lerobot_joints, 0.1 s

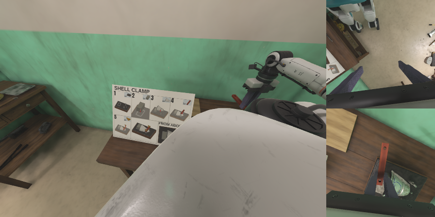R joints 96 135 -92 87 -94 92 -1, 35 -711 145, 0 0 -100, -73 -69 0, 21. L joints 115 40 -97 95 -70 97 -124, 461 189 307, 0 0 -100, 0 100 0, 128. Torso joints 393. Base. Head -52 44. Camera 121 -65 566, 44 -57 -69, -79 -62 0
{"right_j1.pos": 95.8, "right_j2.pos": 134.6, "right_j3.pos": -92.2, "right_j4.pos": 86.8, "right_j5.pos": -94.0, "right_j6.pos": 91.5, "right_j7.pos": -1.2, "right_grip.pos": 16, "left_j1.pos": 115.0, "left_j2.pos": 39.7, "left_j3.pos": -97.0, "left_j4.pos": 95.3, "left_j5.pos": -70.0, "left_j6.pos": 97.3, "left_j7.pos": -124.2, "left_grip.pos": 100, "t1.pos": 393.0, "forward.pos": 0.0, "left.pos": 0.0, "turn_left.pos": 0.0, "pan.pos": -51.9, "tilt.pos": 44.0}

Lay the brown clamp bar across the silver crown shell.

{"right_j1.pos": 95.7, "right_j2.pos": 134.7, "right_j3.pos": -92.1, "right_j4.pos": 86.7, "right_j5.pos": -94.0, "right_j6.pos": 91.5, "right_j7.pos": -1.3, "right_grip.pos": 0, "left_j1.pos": 115.0, "left_j2.pos": 39.8, "left_j3.pos": -97.0, "left_j4.pos": 95.4, "left_j5.pos": -70.0, "left_j6.pos": 97.3, "left_j7.pos": -124.2, "left_grip.pos": 100, "t1.pos": 393.0, "forward.pos": 0.0, "left.pos": 0.0, "turn_left.pos": -6.1, "pan.pos": -51.9, "tilt.pos": 44.0}
